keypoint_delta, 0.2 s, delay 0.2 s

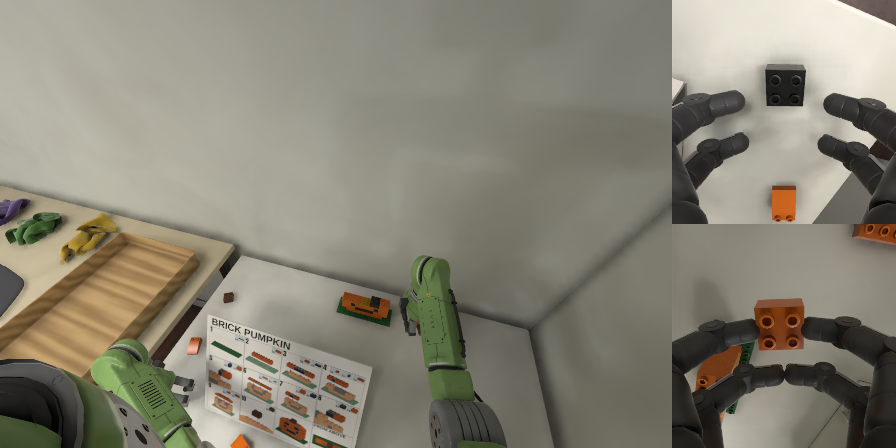R 230 777 380, 0 100 -1, 5 -1 -100, 26, tips 18 -23 131, 18 19 132, -18 7 127, -18 -8 127. L -455 849 201, -1 100 0, -100 -1 0, 55, tips 18 35 135, 18 -36 135, -18 -35 135, -18 36 135. Base. Camera 1625, 0 69 73, 100 0 0

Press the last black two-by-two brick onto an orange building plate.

R402489566506501485490501517t500507497i500488495m500500500r500500500 L500500500495500500504500500t500500500i500500500m500500500r500500500 B500500500
